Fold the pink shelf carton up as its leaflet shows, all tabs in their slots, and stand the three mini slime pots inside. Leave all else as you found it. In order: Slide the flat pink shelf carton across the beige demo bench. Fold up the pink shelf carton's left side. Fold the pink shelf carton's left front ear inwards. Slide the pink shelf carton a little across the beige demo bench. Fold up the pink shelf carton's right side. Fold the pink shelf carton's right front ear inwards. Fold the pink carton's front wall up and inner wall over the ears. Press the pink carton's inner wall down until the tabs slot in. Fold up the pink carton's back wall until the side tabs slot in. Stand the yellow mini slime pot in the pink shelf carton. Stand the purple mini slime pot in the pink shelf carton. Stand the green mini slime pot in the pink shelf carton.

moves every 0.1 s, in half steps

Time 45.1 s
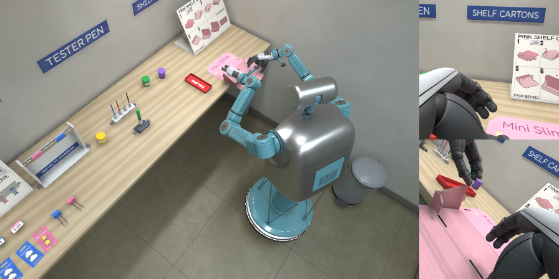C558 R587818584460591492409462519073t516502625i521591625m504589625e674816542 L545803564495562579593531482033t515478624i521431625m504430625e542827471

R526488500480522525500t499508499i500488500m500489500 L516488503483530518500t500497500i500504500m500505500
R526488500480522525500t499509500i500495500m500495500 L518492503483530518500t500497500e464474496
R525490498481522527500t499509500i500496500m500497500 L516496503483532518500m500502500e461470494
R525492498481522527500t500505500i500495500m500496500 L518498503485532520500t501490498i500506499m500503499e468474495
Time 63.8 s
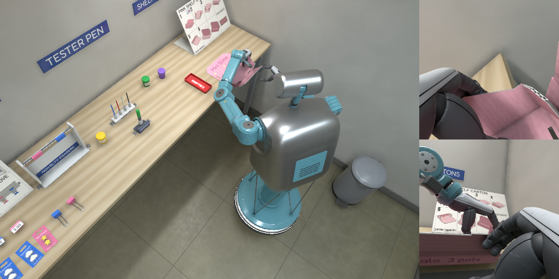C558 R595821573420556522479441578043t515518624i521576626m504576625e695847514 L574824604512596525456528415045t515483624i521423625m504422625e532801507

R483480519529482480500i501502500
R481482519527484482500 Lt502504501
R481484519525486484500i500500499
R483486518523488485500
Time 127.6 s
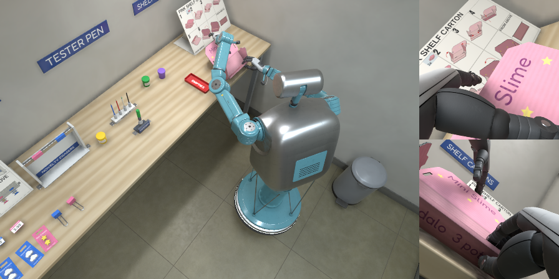C558 R573825597436563545456423545004t515548622i521567625m504568625e681830540 L524797603494598516535517408096t576519604i524371611m504357611e524781506

R500500498505500507500 L509508506500508500500t504499497
R502502498507500509500 L515512506500510500500t505499496
R502502498507500509500 L519516505500510500500t504499497
R498502500500500500500 L520514499500508500500
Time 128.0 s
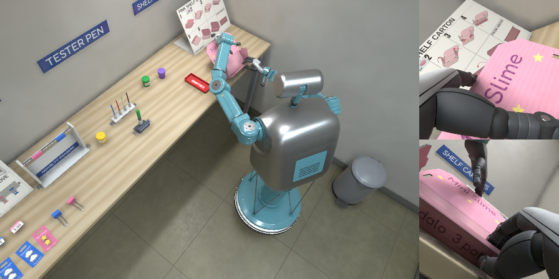C558 R573826596433558547460419543004t515547622i521566625m504568625e680834537 L527800604495598517529518406096t581518600i523369610m504357611e525782506

R496494501492500489500 L519508493502504500500t502500499i502497497
R493486505483500479500m500497499 L516502488t502500499i504497497
R491486505478500472500 L516500488502502500500i507497497
R489488506475498470500e491408557 L518504491502502500500t503499497i507497497
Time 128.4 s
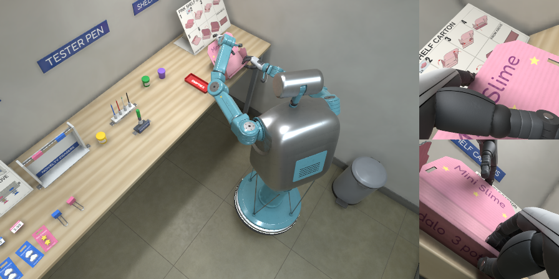C558 R572825597444573539448432552005t515545623i521564625m504566625e681824544 L529799602495598520529520406096t583517599i524365606m504357611e523784505

R489488506475498470500t502513494i500494498e482410550 L518508491502502502500t504499497
R489490508475500470500m500499500 L520514489504502503500i504499499
R489492508475500468500t502514494 L520516487504502503500
R489494508475498468500t502513494 L521520485504504503500t503499498i503500500
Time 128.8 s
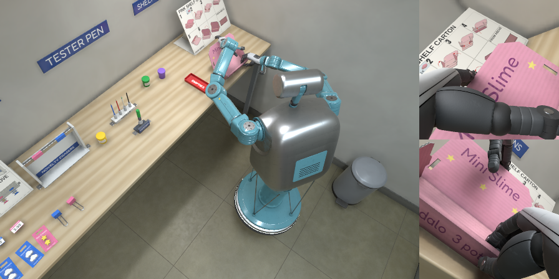C558 R571825598462589525436455562005t515547622i521566625m504567625e676808552 L533801600494597523529524407096t587516597i526363605m504357611e520788503

R489494506476498472500i500492498m500498499 L521520483506502503500t503499497e482520489
R491496505481500477500 L523522481506502503500t504499496
R493498503486500484500 L526524480506502503500t504499497i503500500
R496500501492500489500 L526522478506502503500t502499499i503500500
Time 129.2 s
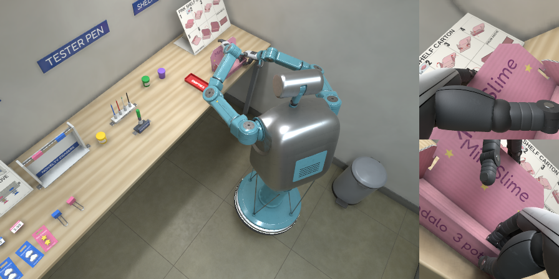C558 R570824599475596513430473566004t515547622i521567625m504568625e668799555 L537805597492596528527529408096t592515592i528362604m504357611e517793501

R498500500495500493500 L526516478506500503500t502499499i503500500
R498500500 L528510478506500503500t505498496i503500500
Rt501510496 L530510476506502503500t505498495i503500500
L532516477t506498493
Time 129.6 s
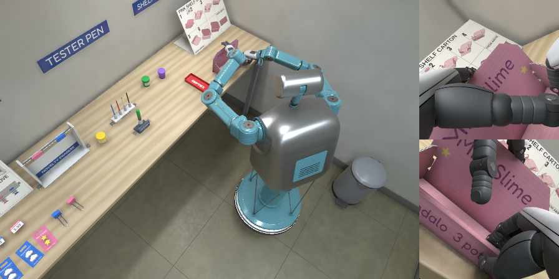C558 R570824599477597512430475567004t515547622i521567625m504568625e666798555 L543807592491594533527534410096t596513588i529359600m504357611e515798499

L530518478500502500500
L525516484
L520516487t501499499i503503503
Rt502512495 Lt501499499
